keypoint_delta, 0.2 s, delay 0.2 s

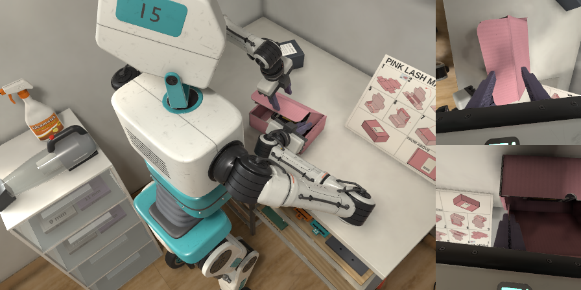R 230 964 826, 63 42 66, -70 -7 71, 2. L 143 869 869, 23 94 25, 62 -34 71, 60. Base. Camera 1081, -7 78 62, 100 9 0

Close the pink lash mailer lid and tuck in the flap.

R501499501516505480480501517 L501508501503498503497501497 B500500500
